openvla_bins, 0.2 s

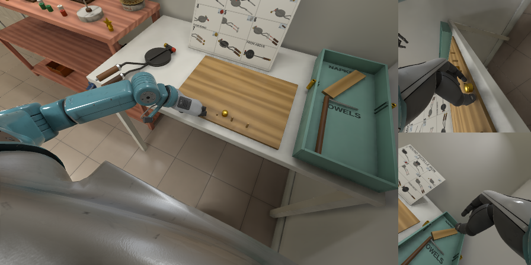R 457 -155 351, 12 2 99, 20 -98 0, 12, tips 15 28 124, 15 67 126, 6 44 74. L -12 -83 619, 19 -5 98, -95 -28 16, 24, tips 15 -19 124, 15 -74 125, 6 -43 74. Base. Head 26 59. Camera 514, 0 -51 -86

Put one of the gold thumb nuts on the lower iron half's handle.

128 128 128 128 128 128 33 128 128 128 128 128 128 128 128 128 128 128 128 128 128 128 52 128 123 128 128 132 128 128 128 128 128 128 128 128 128
